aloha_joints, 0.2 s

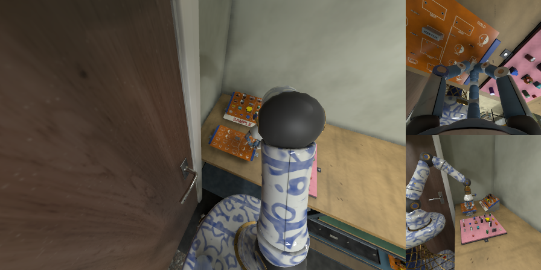R joints -46 30 -38 110 24 49 86, 471 115 59, -1 -1 -100, 0 -100 1, 5, tips 0 -15 147, 7 5 145, -5 5 145. Torso joints 537. Base. Camera 6 183 678, 53 25 -81, 43 -90 0
[-0.804, 0.523, -0.663, 1.918, 0.414, 0.855, 1.498, 0.03, 0.000, -0.015, 0.147, 0.007, 0.005, 0.145, -0.005, 0.005, 0.145, 0.537, 0.000, 0.000, 0.000]

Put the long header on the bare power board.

[-0.802, 0.530, -0.652, 1.929, 0.428, 0.835, 1.494, 0.00, 0.000, -0.007, 0.143, 0.001, 0.000, 0.141, 0.001, -0.001, 0.140, 0.537, 0.000, 0.000, 0.000]
